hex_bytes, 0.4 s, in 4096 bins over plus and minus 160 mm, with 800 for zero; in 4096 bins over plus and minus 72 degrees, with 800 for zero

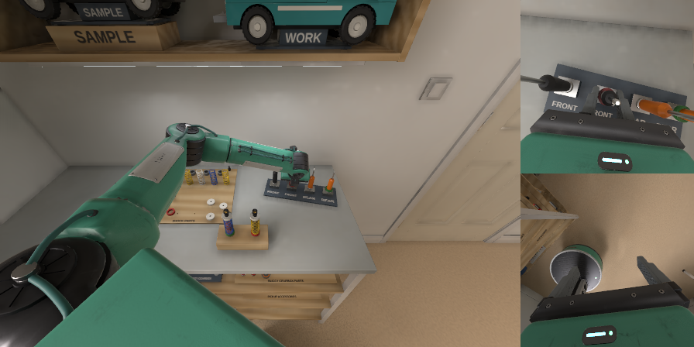R 550 517 6, 0 100 0, 86 0 -51, 110. L 145 608 633, 7 87 49, 99 0 -13, 31. Base. Head 31 41. Camera 661, 0 66 75, 100 0 0

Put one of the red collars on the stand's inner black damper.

8008008008008008000007F580580480080080091E800800800800800
